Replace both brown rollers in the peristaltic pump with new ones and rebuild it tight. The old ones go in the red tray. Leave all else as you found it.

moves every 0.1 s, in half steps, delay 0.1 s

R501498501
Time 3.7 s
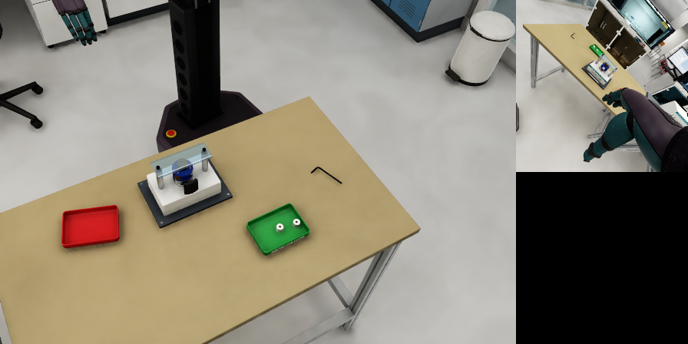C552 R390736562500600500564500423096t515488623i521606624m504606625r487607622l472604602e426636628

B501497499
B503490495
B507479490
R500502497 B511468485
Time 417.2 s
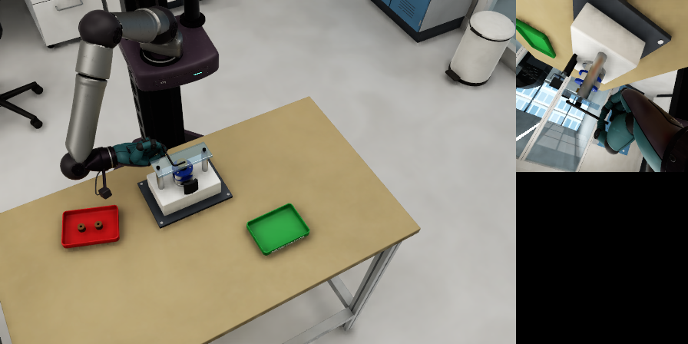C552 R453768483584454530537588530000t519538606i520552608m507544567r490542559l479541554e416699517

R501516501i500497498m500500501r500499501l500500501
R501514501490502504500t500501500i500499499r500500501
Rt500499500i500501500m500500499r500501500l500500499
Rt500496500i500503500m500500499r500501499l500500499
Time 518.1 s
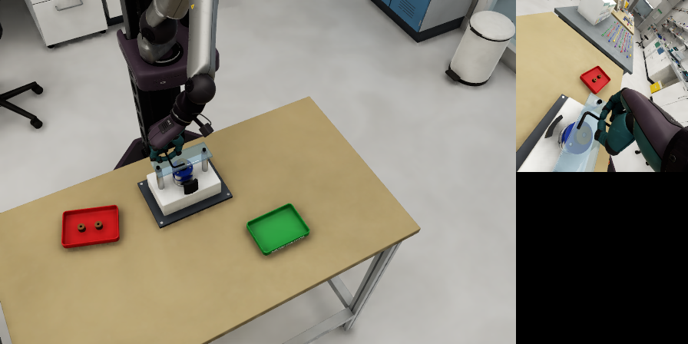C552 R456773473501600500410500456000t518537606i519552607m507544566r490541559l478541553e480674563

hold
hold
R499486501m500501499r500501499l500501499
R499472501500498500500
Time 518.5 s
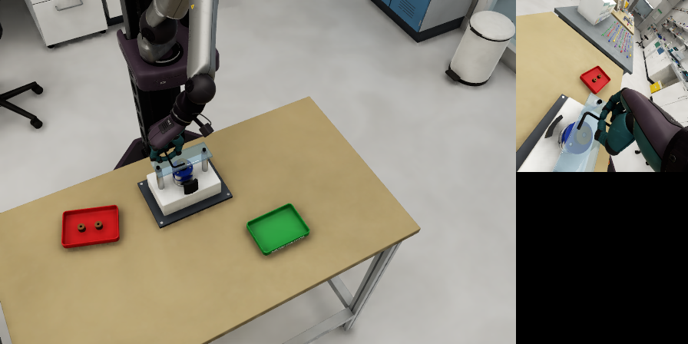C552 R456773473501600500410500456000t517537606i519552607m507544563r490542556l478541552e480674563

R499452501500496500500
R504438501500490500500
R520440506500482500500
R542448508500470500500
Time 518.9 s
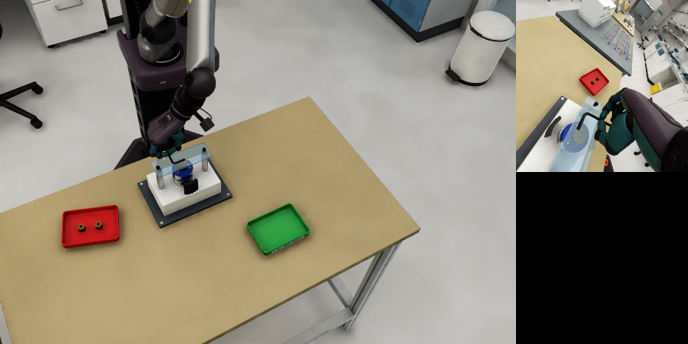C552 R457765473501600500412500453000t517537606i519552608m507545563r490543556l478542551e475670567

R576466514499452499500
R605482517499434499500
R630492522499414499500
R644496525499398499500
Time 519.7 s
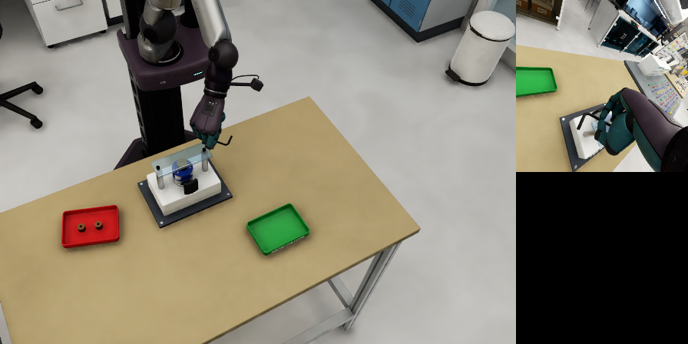C552 R494760479501600501483501401000t517537606i519552608m507545563r490543556l478542551e462664575

R619496519499388496500
R610494517499394496500
R606494515499396496500
R610496517500392494500
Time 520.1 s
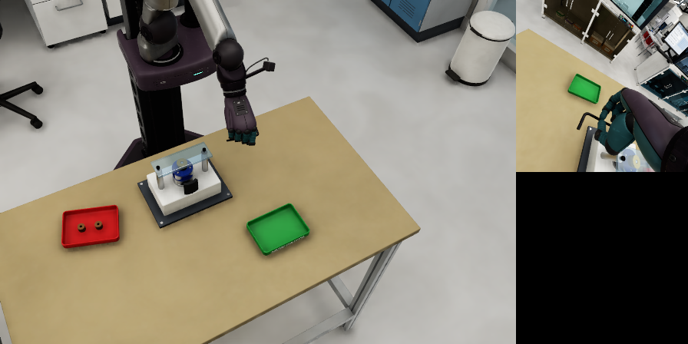C552 R513761482501600503544502410000t517537606i519552608m507545563r490543556l478542551e457664568

R617496518500386494500
R627496519503378494500
R637494521503372494500
R644496522503370494500
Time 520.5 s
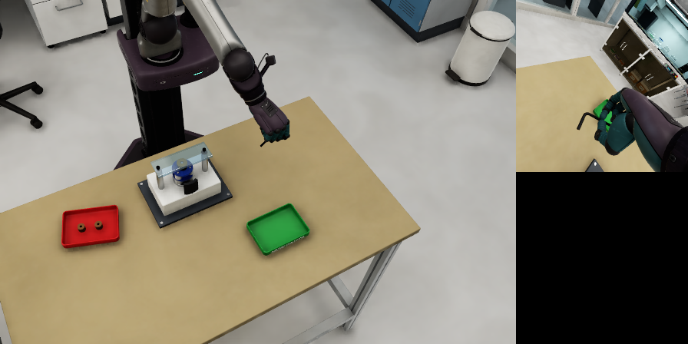C552 R533761485499600503589503454000t517537606i519552608m507545563r490543556l478542551e456670550

R644500522503374494500
R636508522504384496500t501505498
R623518521506398497500
R605532517504414499500
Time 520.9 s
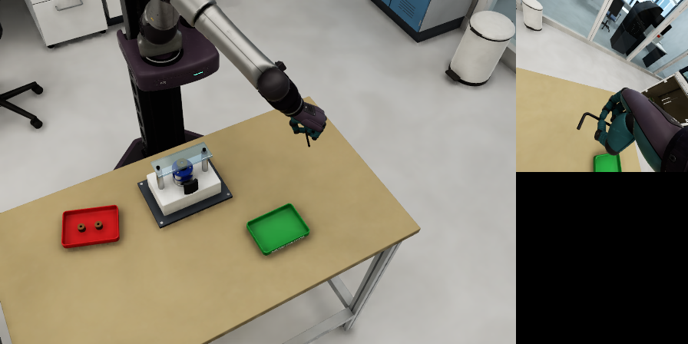C552 R559761489497600504596501528000t518537606i519552608m507545563r490543556l478542551e468687529

R586544515501428499500
R568556514501440499500
R551568511501448499500
R534582508500456500500
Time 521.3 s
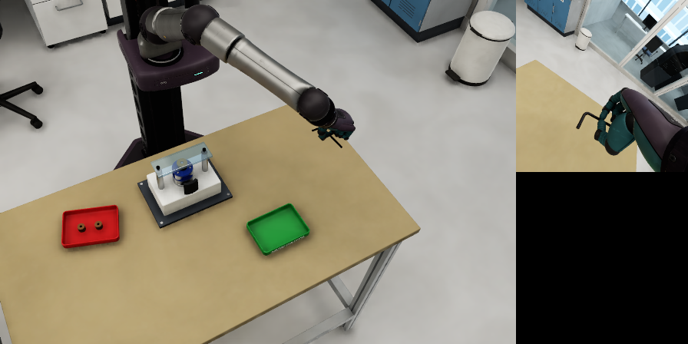C552 R571768491496600504581501558000t518537606i519552608m507545563r490543556l478542551e483706522

R518600504500464500500
R506618503500476500500
R499636501500486500500
R499640501
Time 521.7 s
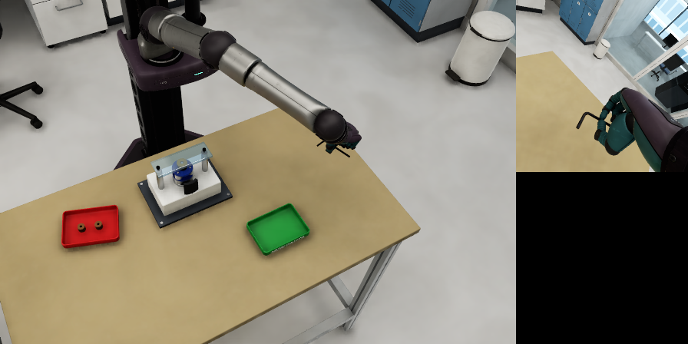C552 R574785492495600504569500573000t518537606i519552608m507545563r490543556l478542551e491720519

R497634503
R499612501
R497586503
R496556501
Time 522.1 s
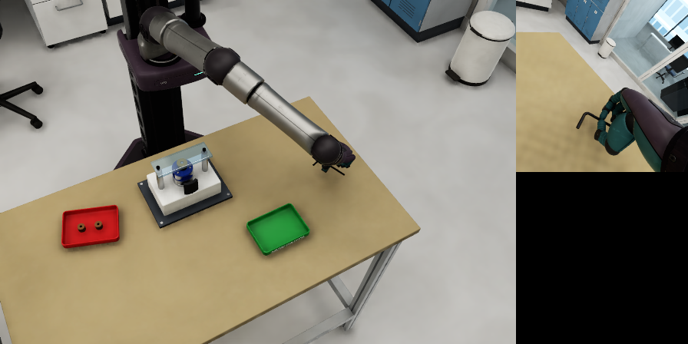C552 R574806492495600504567500574000t518537606i519552608m507545563r490543556l478542551e493730517

hold
hold
hold
R499498501
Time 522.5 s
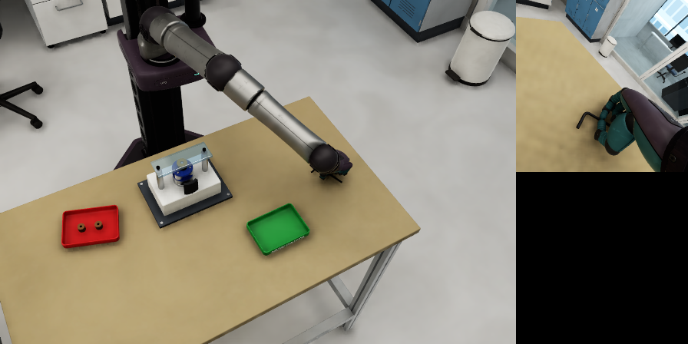C552 R574811492495600504567501574000t518537606i519552608m507545563r490543556l478542551e493732517

hold
hold
hold
R497502500
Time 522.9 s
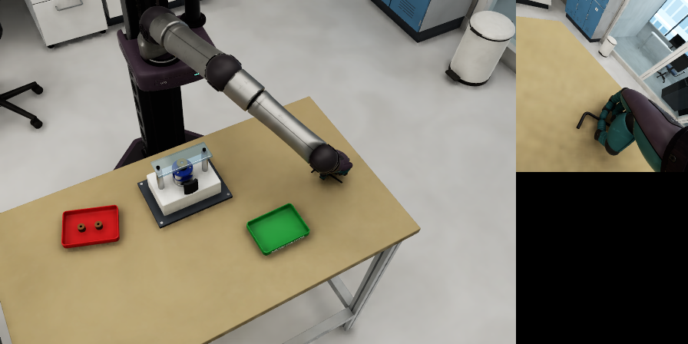C552 R574811492495600504567501574000t518537606i519552608m507545563r490543556l478542551e493732517

R497504500
R497506503
R497508503
R497498500
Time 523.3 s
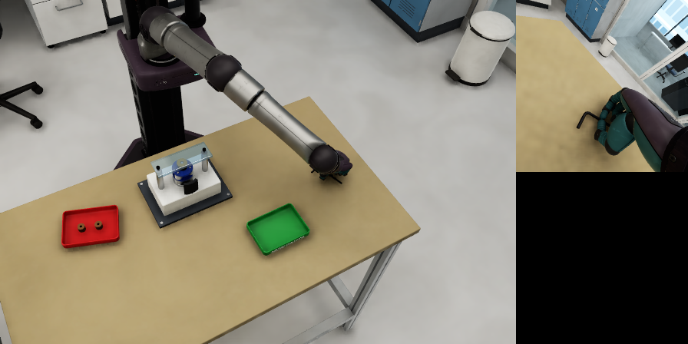C552 R574812492496600504568500574000t518537606i519552607m507545563r490543556l478542551e493733517

hold
hold
hold
hold
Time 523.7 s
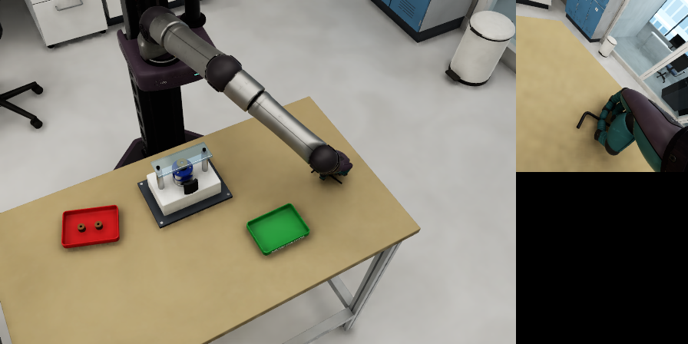C552 R574812492495600504567500574000t518537606i519552607m507545563r490543556l478542551e493733517

R497498503
Rt501504499i501495497
Rt500501500i500498499
Rt500499500i500501500
Rt500497500i500503500
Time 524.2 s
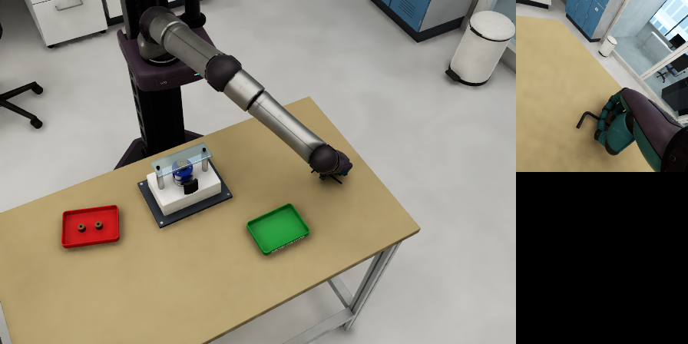C552 R574812492495600504567501574000t518536606i519552608m507545563r490543556l478542551e493733517

Rt500495500i499506500
Rt500492500i499511500m500499505r500500503l501498503
Rt500497500i499511500m499499506r500499504l501497504
Ri499508500m499500506r500498507l500499503
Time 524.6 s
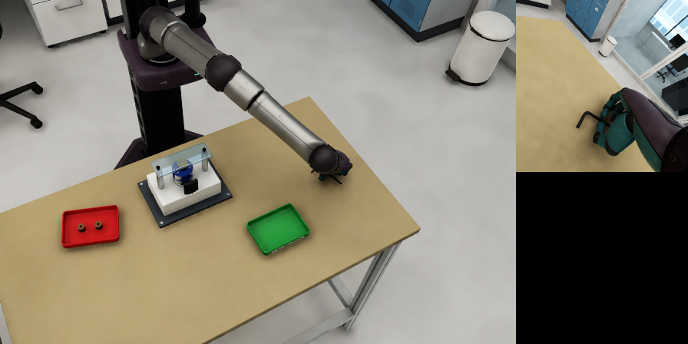C552 R574812492495600504567501574008t518530606i518561607m507544566r490542558l478541553e493733517

Ri500502500m500500506r500499504l500500502
Ri500499500m500499505r500500503l500500502
Rr500500502
Rm500500502r500500502l500500502
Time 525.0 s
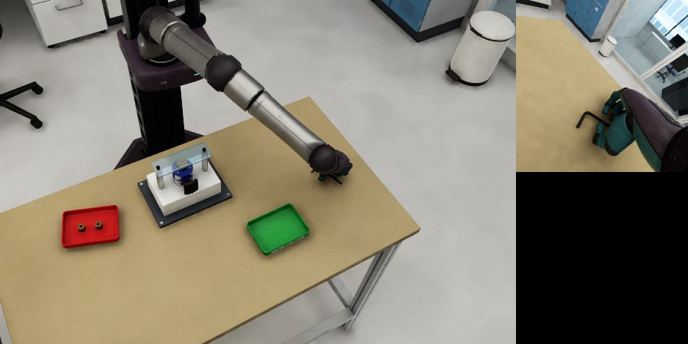C552 R574812492495600504567501574008t518531606i518564607m506543573r490541564l478540556e493733517

Rr500500502
Rl500500502
Rr500499501
hold
hold
R494496500l501499501
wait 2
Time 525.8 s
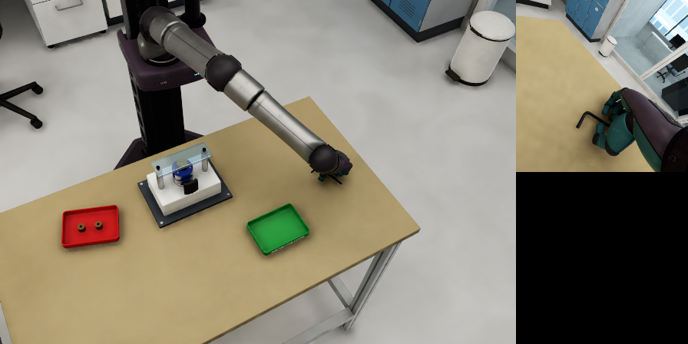C552 R574812492495600504567501574008t518531606i518564607m506544574r490540566l479539559e493732516

hold
hold
R499486501
R497472503t499493500i499506500
R497448503t497483504i497517505
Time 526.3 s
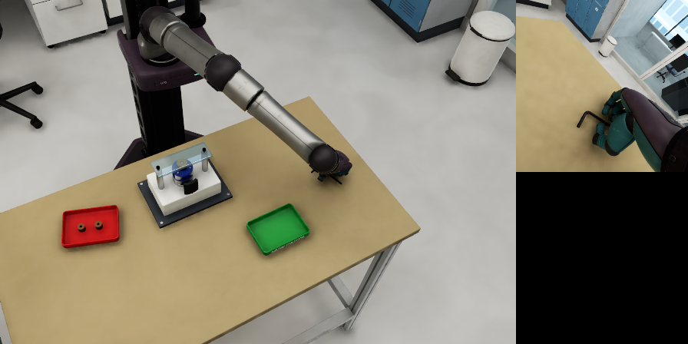C552 R574811492495600503567501574009t518530606i518565607m506544574r490540566l479539560e493731517

R496428501t496481509i497518509
R496406501499500499500
R496392501496500496500t499494504
R497388503494500494500t501498502
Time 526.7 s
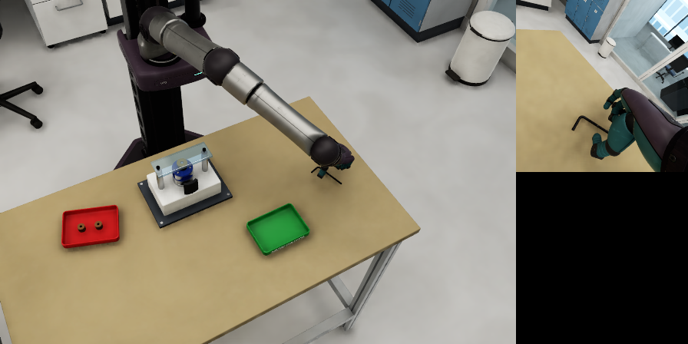C552 R574799492496600503567501574038t514511615i515584616m506544574r490540566l479539560e491723518

R497392503t501499501
R496408501496500496500
R496430501
R496456501
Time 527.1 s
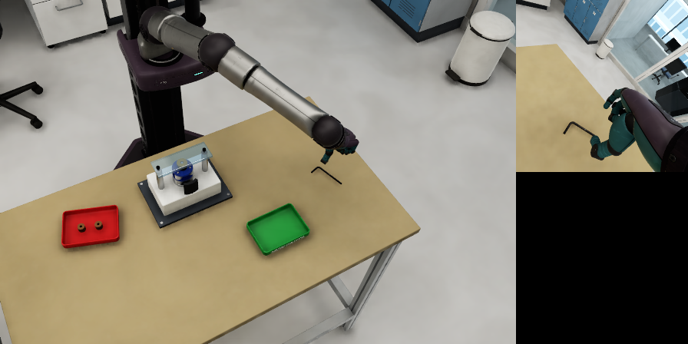C552 R574783492499600500567501574039t515509616i515584616m506544574r490540566l479539560e488715520

hold
hold
hold
hold
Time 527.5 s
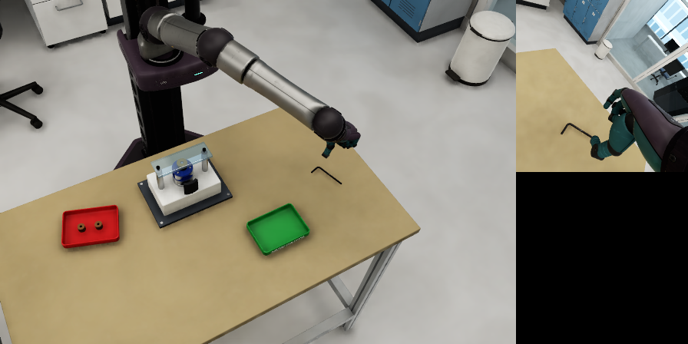C552 R574779492499600500568501574040t515509616i515584616m506544574r490540566l479539560e488714520

hold
hold
hold
hold
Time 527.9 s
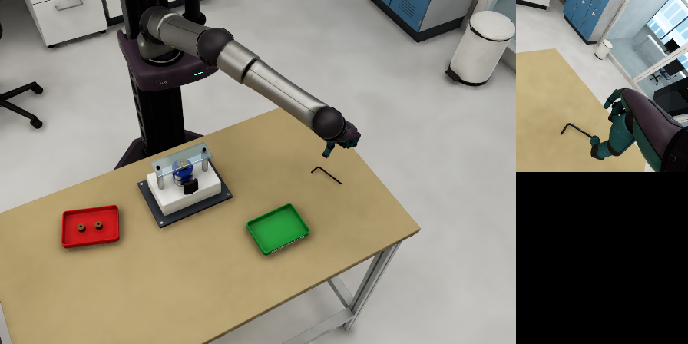C552 R574779492499600500568501574040t515509616i515584616m506544574r490540566l479539560e488714520

hold
hold
hold
hold
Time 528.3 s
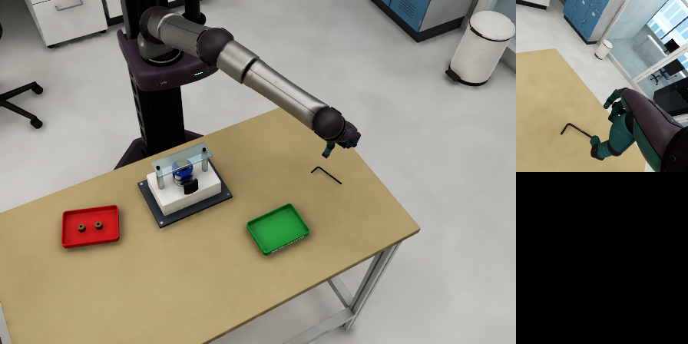C552 R574779492499600500568501574040t515509616i515584616m506544574r490540566l479539560e488714520

done
